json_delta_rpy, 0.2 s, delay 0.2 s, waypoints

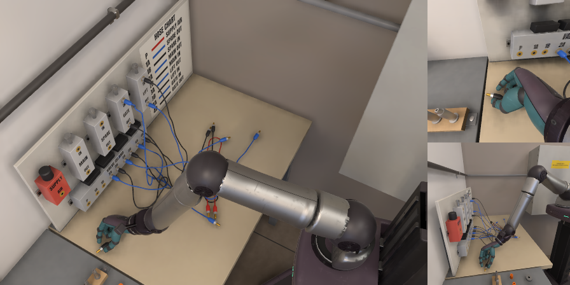R 722 74 14, 35 54 -77, 84 -54 0, 12, tips 15 28 124, 15 66 125, 6 44 74, -10 40 66, -21 39 60. Base. Camera 245 507 1280, 16 -57 -80, -96 -27 0

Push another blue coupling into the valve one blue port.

{"arm": {"position": {"x": -3.1, "y": 1.9, "z": -1.0}, "rotation": {"roll": 0.0, "pitch": 0.1, "yaw": 2.5}, "grip": 0.04, "thumb": {"thumb_x": -0.9, "thumb_y": 5.0, "thumb_z": 0.0}, "index": {"index_x": 0.0, "index_y": -6.0, "index_z": 0.1}, "middle": {"middle_x": -0.1, "middle_y": -0.1, "middle_z": -0.8}, "ring": {"ring_x": -0.1, "ring_y": 0.1, "ring_z": -0.3}, "little": {"little_x": 0.4, "little_y": -0.1, "little_z": 0.1}}, "base": {"forward": 0.4, "left": -0.1, "turn_left": 0.0}}
